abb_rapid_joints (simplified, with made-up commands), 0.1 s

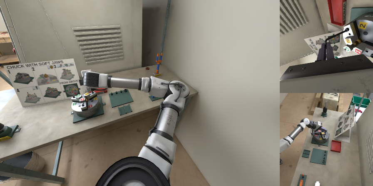R joints 43 95 -78 123 -129 60 -18, 779 235 210, 74 46 -49, -51 -9 -86, 5. Torso joints 608. Base. Camera 252 -14 546, 73 -12 -67, -16 -99 0
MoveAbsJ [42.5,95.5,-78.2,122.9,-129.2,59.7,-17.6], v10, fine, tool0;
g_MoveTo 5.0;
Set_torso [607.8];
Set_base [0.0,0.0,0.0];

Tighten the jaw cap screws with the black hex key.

MoveAbsJ [42.4,95.3,-78.5,122.4,-129.1,59.4,-17.9], v20, fine, tool0;
g_MoveTo 0.5;
Set_base [-0.1,0.2,0.0];
